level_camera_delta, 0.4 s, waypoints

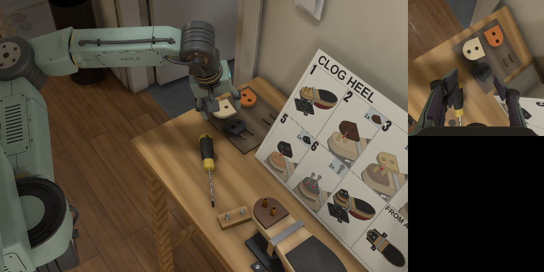R 41 785 783, 21 94 27, 97 -22 2, 67. Base. Camera 1691, 0 75 66, 100 0 0

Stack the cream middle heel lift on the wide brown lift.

R494513549495459489500
